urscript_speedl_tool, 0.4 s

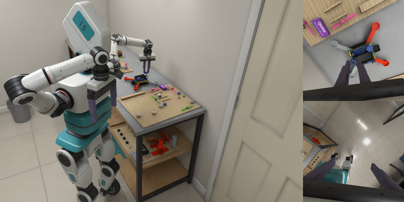R -187 617 864, 0 100 0, -46 0 -89, 128. L -16 903 1866, -4 99 16, -97 0 -25, 24. Base. Camera 1020, 2 54 84, 100 -3 0

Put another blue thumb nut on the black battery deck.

speedl(in_tool([0.000, 0.000, 0.000, 0.00, 0.00, 0.00]), a=5) # right
rq_move(0) # right
speedl(in_tool([0.024, 0.000, 0.006, 0.00, 0.00, 0.00]), a=5) # left
rq_move(255) # left
set_base([0.000, 0.000, 0.000])
